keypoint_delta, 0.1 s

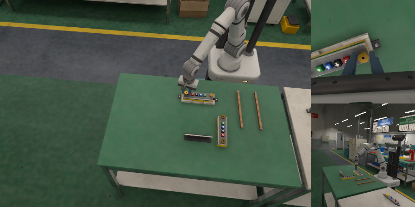R 193 1152 840, 0 100 0, -93 0 36, 27. Base. Camera 1206, 0 83 55, 100 0 0

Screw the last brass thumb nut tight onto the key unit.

R500500500505500498496500502 B500500500
